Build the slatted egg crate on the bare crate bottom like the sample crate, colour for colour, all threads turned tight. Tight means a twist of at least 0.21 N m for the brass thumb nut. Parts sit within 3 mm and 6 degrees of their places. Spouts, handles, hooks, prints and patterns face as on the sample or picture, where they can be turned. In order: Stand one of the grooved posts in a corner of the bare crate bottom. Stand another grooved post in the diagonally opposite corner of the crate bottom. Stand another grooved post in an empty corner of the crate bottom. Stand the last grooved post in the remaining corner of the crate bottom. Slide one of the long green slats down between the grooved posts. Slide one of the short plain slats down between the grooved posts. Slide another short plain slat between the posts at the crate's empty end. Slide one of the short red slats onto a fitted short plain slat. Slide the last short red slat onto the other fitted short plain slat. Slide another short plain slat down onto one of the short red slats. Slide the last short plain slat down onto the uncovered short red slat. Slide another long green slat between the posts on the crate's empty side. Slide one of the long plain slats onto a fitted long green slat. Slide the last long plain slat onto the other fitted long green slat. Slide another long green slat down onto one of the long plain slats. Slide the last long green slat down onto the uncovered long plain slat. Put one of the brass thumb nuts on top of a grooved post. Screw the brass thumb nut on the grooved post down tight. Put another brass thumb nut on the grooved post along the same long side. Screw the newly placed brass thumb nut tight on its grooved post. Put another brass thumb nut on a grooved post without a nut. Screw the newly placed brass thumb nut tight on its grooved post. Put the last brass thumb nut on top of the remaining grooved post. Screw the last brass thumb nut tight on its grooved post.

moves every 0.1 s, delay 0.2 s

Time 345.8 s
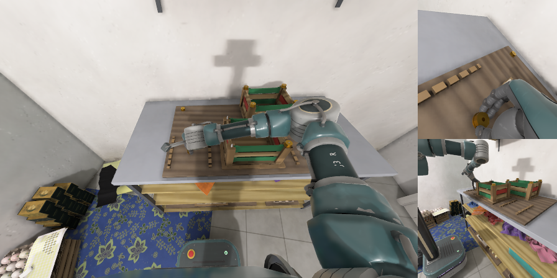C550 R476632342500600500464500593018t516528624i524563626m506561625r490543556l478542551e561558312

hold
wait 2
R499503500
R499505500
R499505500
R498504499
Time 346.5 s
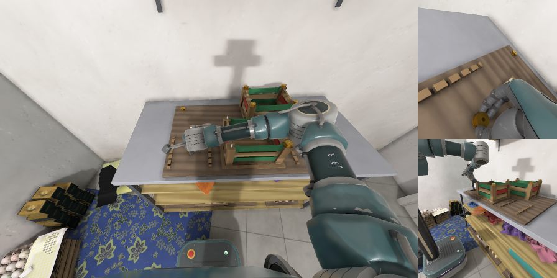C550 R476634342500600500464500593019t516528624i524563626m506561625r490543556l478542551e561559312

R499503499
hold
R499501500t500510498
hold
hold
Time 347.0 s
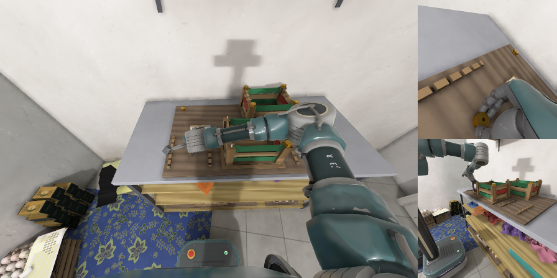C550 R476635342500600500464500593019t516528624i524563626m506561625r490543556l478542551e561560312

hold
Rt501505499i500496499m500499500
Rt501500500i500499500m500499500
Rt500499500i500501500m500501500
Rt500498500i499502500m500502500
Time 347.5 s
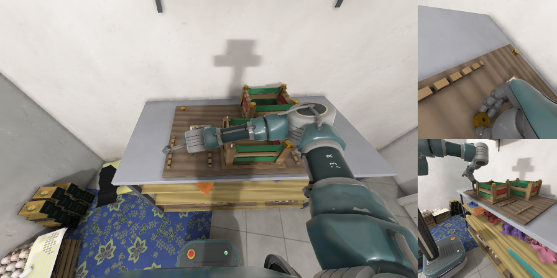C550 R476635342500600500464500593019t514528625i524563626m506562625r490543556l478542551e561560312

Rt500498500i499503500m500503500
Rt500497500i500503500m500503500
Rt500493500i500509500m500509500r500498503l501498502
Rt500495500i500507499r500497504l500499503
R499503499r500498507l500498505
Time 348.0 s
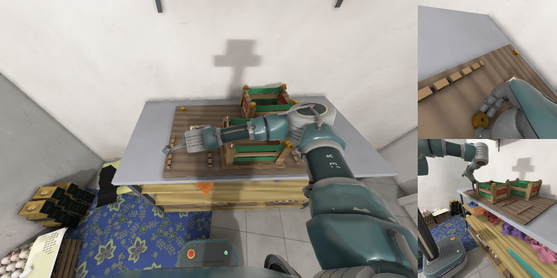C550 R476635342500600500464500593026t514524625i523566626m506565625r490543556l478542551e561560312

R499505499t501500500l500499503
R499507500r500500504
R498506500l500500502
Rr500500502
R499503499r500500502
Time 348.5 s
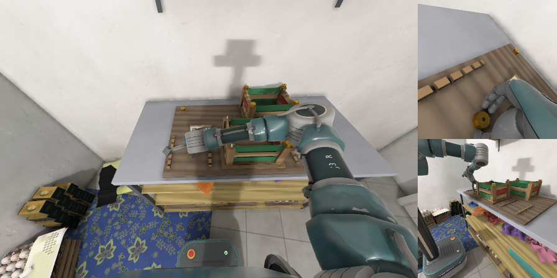C550 R476637343500600500464500593037t515521625i523573625m506572625r490540564l478540556e560561312

Rl501500502
hold
Rt500504500i500498500m500497500l501499502
R499503498t500506500i500495500m500495500
R498503498
Rt501507500i500495500m500495500
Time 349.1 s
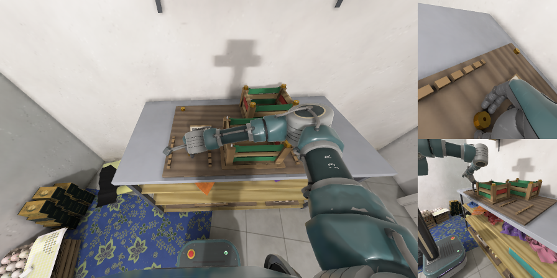C550 R476637342500600500464500593034t514522625i523571625m506570625r490540566l479539560e560561312

Rt501507499i500495500m500495500
Rt502508499i500495500m500495500
Rt502509499i500495500m500495500
Ri500495500m500495500
R499503500i500495500m500495500
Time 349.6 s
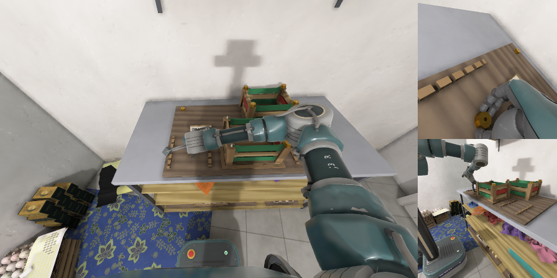C550 R476637342500600500464500593024t514524625i523563625m506563625r490540566l479539560e560561312

Rt501504499i500499500m500499500
Rt502510498i500498499m500498499r500500499l500500499
R499502499t502516496i499496498m500496497r500500497l500500497
R499500499t503519495i499494498m500494497l501500497
R499495500r500500497
R499487500501499500500t502512497i499494498r500500497l501501497
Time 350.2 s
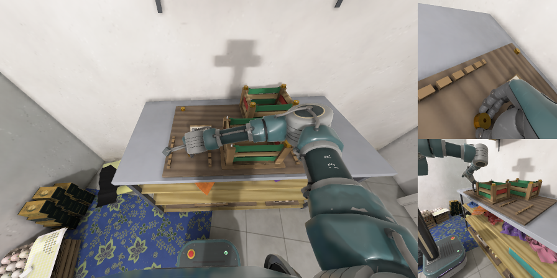C550 R476637342500600500464500593019t514527625i524561625m506561625r490540564l479539558e560561312

R499479499500492500500e522478495
R500473499500483500500t501511498i499493498r500500497
R503470498500473500500t501512497r500500497l500500498
R505470498500466500500t501514497i499492498m500493497l500500498
R507474497500466500500t501516496m500492497r500501497l500500498e534466484
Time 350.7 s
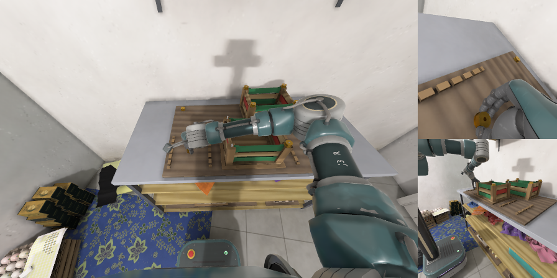C550 R477626342500600500448500585019t514528625i524562625m506561625r490540560l479540555e566551311

R507478497500469500500l500501498e526465485
R508481497500471500500i498492497
R509482497500471500500t502515496r499501499e526488485
R510484496500471500500e528504486
R512484496500468500500r499501499l500501499e530520487
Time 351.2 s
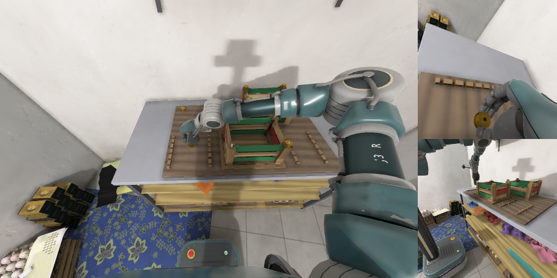C550 R482614341501600500409501542018t514528625i524561625m507561626r491541557l479541552e573536307

R515484494499464500500e526525489
R518484493499462500500e520522491
R518485492500461500500e515518493
R519487492500460500500e509514496
R520488492499460499500e504507498
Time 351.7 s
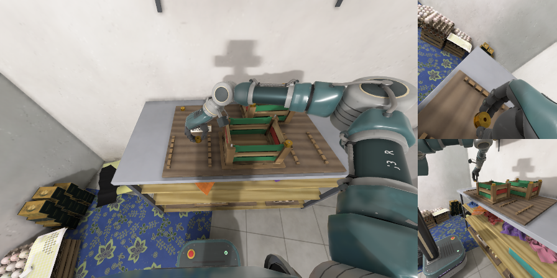C551 R490605338501600500402501481018t514528625i524561625m507561626r490542556l478542551e577543305

R521490492499461499500e502504499
R522490492500461499500e502503499
R524492492500461499500e502501499
R525493491499461499500e502498499
R525494491499461498500
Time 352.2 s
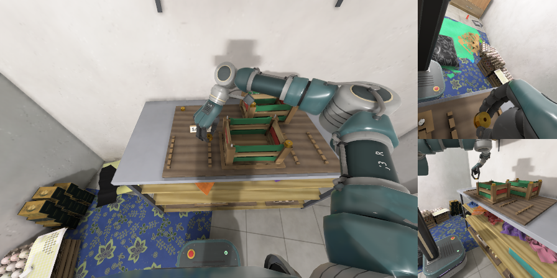C551 R502598335500600501439501421018t514528625i524561625m507561626r490542556l478542551e573544308

R526496491500461498500
R526499491500463498500e510489494
R525501492500467499500e512478492
R519503493500474499500t503515496m499491496r500501500e511478492
R513507495500481499500e511484492
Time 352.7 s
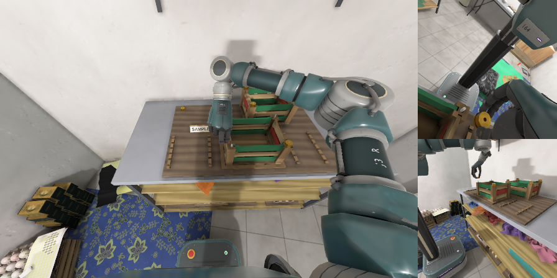C551 R516595331500600500504500400018t514528625i524561625m507561626r490542556l478542551e571538308

R506506497500489499500t503512497i499494498m499493496e511492493
hold
R499501499t501511497m500494497
hold
hold
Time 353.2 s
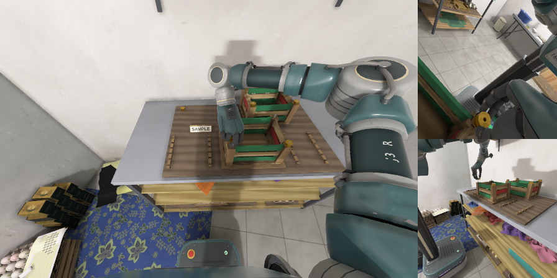C550 R521597329501600500528500404019t515528625i524562625m506560625r490543556l478542551e570533307

R499502498501500500500
R499505496503500500500
R498505497503500501500
R498505498
R498506499500500500500
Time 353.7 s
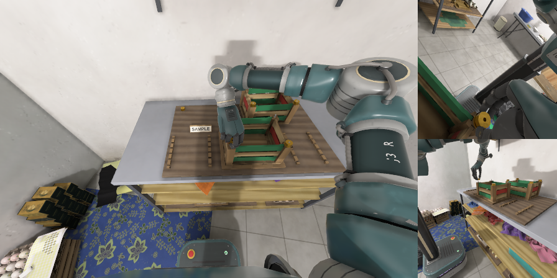C550 R522599328501600502528502404019t515527625i524562625m506560625r490543556l478542551e571534307

R499507500
R499507500t501514497
hold
Rt500512498
hold
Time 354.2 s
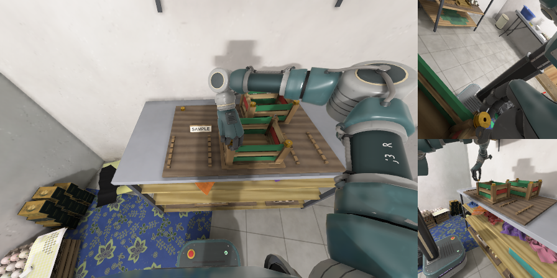C550 R521601328500600502528502404018t515528625i524562625m506560625r490543556l478542551e571535307

hold
Rt501511497
hold
R498499499
hold
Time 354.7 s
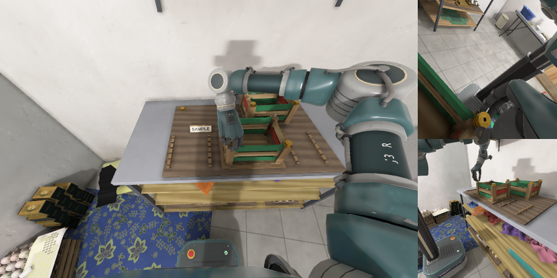C550 R521601328500600503528502404019t514528625i524562625m506561625r490543556l478542551e571535307

hold
R498503500499500499500
R497506500498500499500t500513497i499493498m500493497
R497506500498500499500
R498504500t500514496i499492498
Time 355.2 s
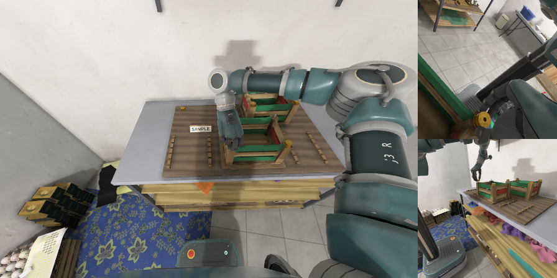C550 R521601328501600502528501404018t515528625i524562625m506560625r490543556l478542551e570536308

R498503500t500515496i498491498m499492497
R498502500500501500500t500517495i498490497m499491496
R498502500500508500500
R498502500500517500500t501515496e522503490
R497502500500527500500i498491497m500492497
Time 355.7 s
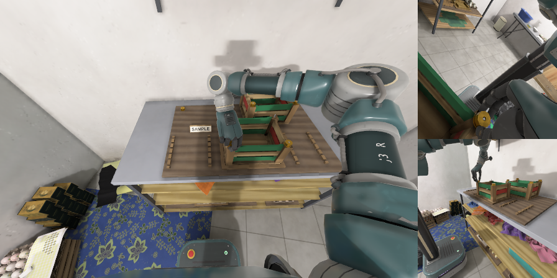C550 R521602328502600500526499403018t514528625i524562626m506560625r490543556l478542551e570537308

R497502500501536500500t502514496e533503483
R497501501501544500500t501514496m500493497
R498501501500549501500e545504472
R498501501500552501500
R498501501500552500500e547501463
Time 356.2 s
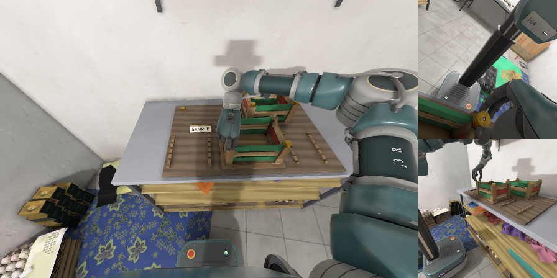C550 R521603329502600500465500406017t514528625i524562626m506560625r490543556l478542551e582537302

R498501501501552500500
R498501501501552501500t501511498i499494498m500495498e542498457
R498500501500551501500t501512497i499494498
R498500501500550501500
R498500501500544501500e526495464
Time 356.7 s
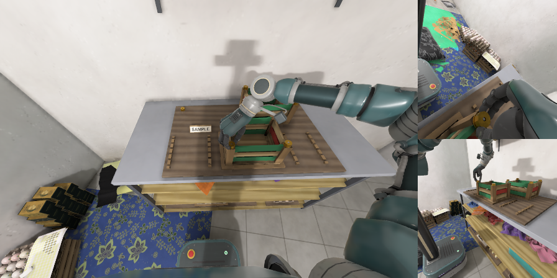C550 R521603329501600500403500476018t514528625i524561625m506560625r490543556l478542551e599534286

R498500500500538501500t502512497
R497500501500535500500
R498500501500533500500t503513497i498494498e514499478
R498500500500531500500t503515496i498493498m500495498e515513481
R499500501500531500500t504517496m500495498e517524483
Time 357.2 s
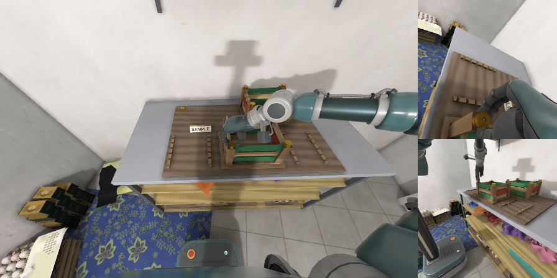C550 R521603330500600500412499548018t513527625i524561625m506559625r490543556l478542551e604527277

R499501501500533499500e515530488
R500501500500538499500e511532493
R500501500500543499500t504516496
R500501499500548499500t504515496
R500501498499551499500t504514497i499494498m500496498
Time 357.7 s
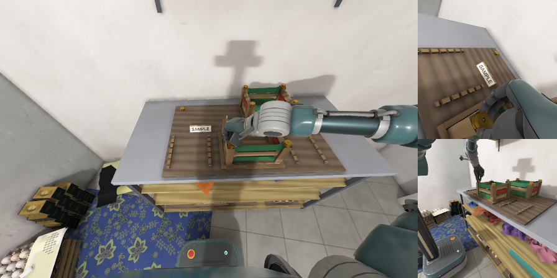C550 R521602330499600502457498590017t513527625i524561625m506559625r490543556l478542551e603536281

R499502498498552499500t504513497
R498502498498552499500e473497525
R498501498499551499500i499494498
R498501498499548499500e478495515
R498501498499542499500m499495498e482484508
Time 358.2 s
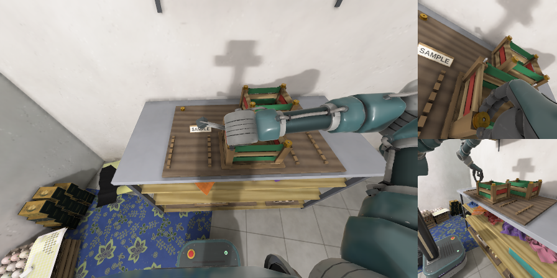C550 R522602329500600501546499589018t513527625i524561625m507560625r490543556l478542551e584535300

R498501498499535499500t505514497i499493498e486476502
R498501499499527500500m499494498e494480497
R498501499499520500500
R498501499499511500500
hold
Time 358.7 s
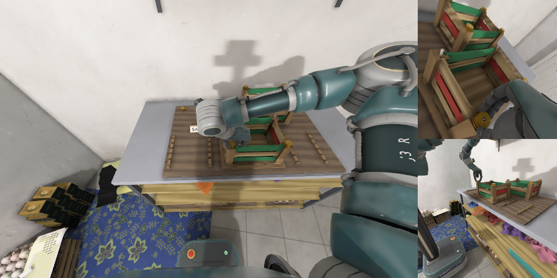C550 R522602329500600502590499543018t513528625i524561625m506560625r490543556l478542551e570526306

Rt504512497m500495498
Ri498493498m500496498
R498501500t503509498i499495498m500497498
R497500501t501503500i500498500m500499500
R495498502499499499500t500499500i501500500m500501500
R495497501499493499500i500501500m500501500
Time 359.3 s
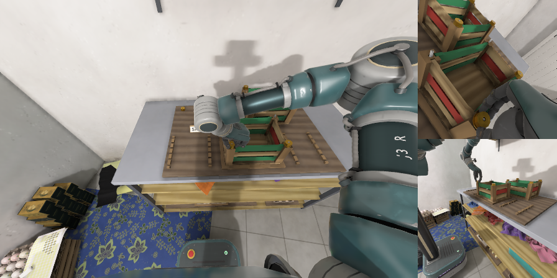C550 R522602329500600502593499538018t513527625i524562625m506560625r490543556l478542551e569526306

R496498500499484499500t501498500i500502500m500501500
R498499499499474499500t501498500i500502500m500501500e533496482
R498500498500466499500t501495499i500506499m500506499r500499501l500499501
R498500498500458500500t501497500m500508499r500497503e550498470
R499500499500452500500t501499500i499505500m501507499r500498506l500499504
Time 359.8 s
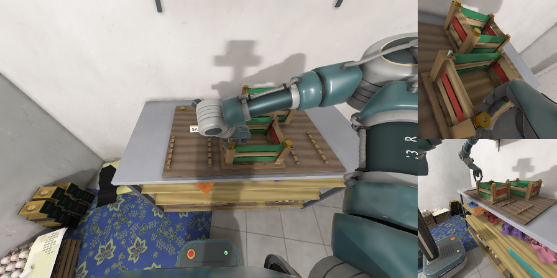C550 R521601329502600501573498568026t514524625i525565626m506565626r490542556l478541551e574524303

R500500500501450500500t501501500m501503500r500499504l500499503e565508453
R500500500501450500500m501500500r500500503l501499506
R499499501501450500500r500500502e560517444
R498500502501451500500i500499500m500499500r500500502l501499504
R498500502501456501500r500500502l500500502e540512452
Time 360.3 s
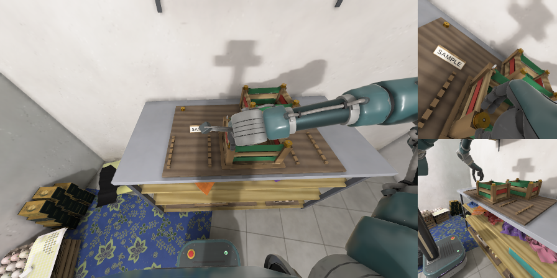C550 R521601329501600502490498600032t515524624i524570626m507571625r490540562l479539557e596525287

R498501501501461501500r500500502
R497500501501465501500r500500502l500500501e520502470
R497501500500468500500r500500502
R497500500500470500500e516515482
R497501499500471500500e518530486
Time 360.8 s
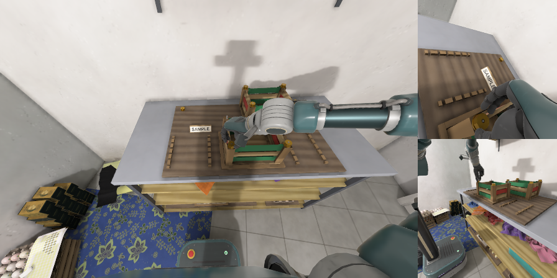C550 R521601330499600502427498568031t515524624i524569626m507570625r490540565l478539559e603524277

R499502498500469500500t500501500e518540489
R499501497500465500500e513544495
R499502497499462499500e507539501
R499502498500457499500
R498502499500452499500
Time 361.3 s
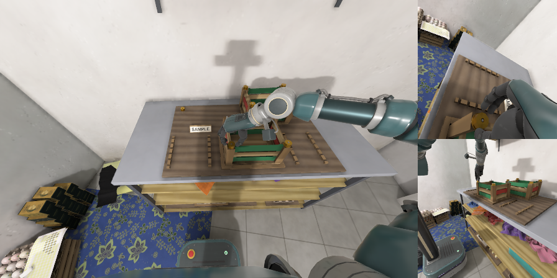C550 R521602329499600500401499514031t515524625i524569626m507570625r490540566l478539560e605539280

R498501499500450499500e483510522
R498501499500449499500
R499501500500449500500e476504524
R499501500500449499500
R499501500501449499500e474497520
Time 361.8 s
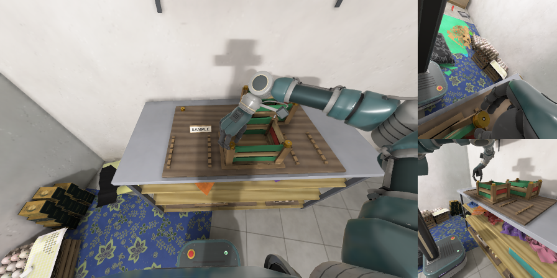C550 R522602329500600499428499430031t515524625i524569626m507570625r490540566l478539560e591544295

R498502499501449499500e474492517
R499501500501451499500
R499501500501455499500e483493509
R499502499500461499500e489487504
R498501499501466499500e493484501
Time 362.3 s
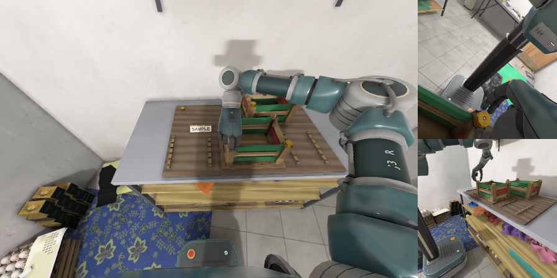C551 R522602329501600500511500401031t515524625i524569626m507570625r490540566l478539560e574540307

R498501499501474499500e500484497
R499500500500481500500
R499501500500490500500
hold
hold
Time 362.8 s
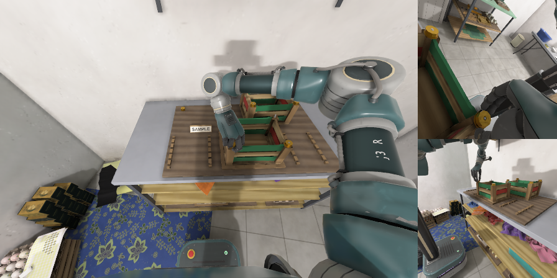C550 R522602329501600500552499414031t515524625i524569626m507570625r490540566l478539560e567534309

R498500499500500500500
Rt500503500i500497500m500498500
R499500499t500505500i500495500m500495500
R500501498t500505500i500495500
Rt500505500i500494500m500495500
Rt499500500m500495500
R499501500500506499500t500503499i500498499m500499500
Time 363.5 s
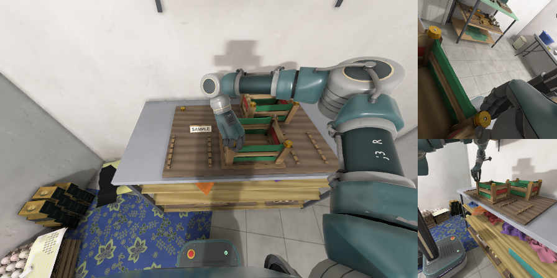C550 R522602329501600500552499415023t515527625i524565626m507566625r490540566l478539560e567534309

R499501500500513499500t501512496i499495498m499497498r500500498l501500498e518500492
R499501500500521500500t502521494i498491497m499494497r500500497
R499500499500527500500t504524492i498489496m499491496l501500497
R499500499500535500500t504522493r500500497l501500497e531504486
R499500499500541500500i498488496m500490496r500500497
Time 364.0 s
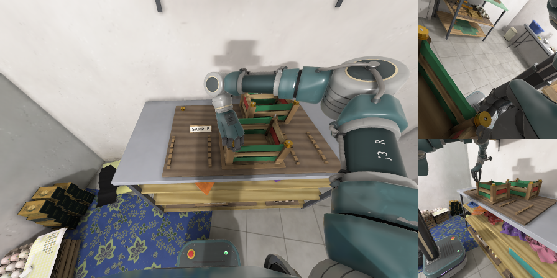C551 R522602329502600500531499405019t514530624i524563625m506564625r490540564l479539558e570534308

R499500499501546500500l500500498e542504477
R499500499501550500500r500500497l500500498e545501472
R499500499500552501500
R499500499500552501500r500501497l500501498e548503463
R499500499501552500500
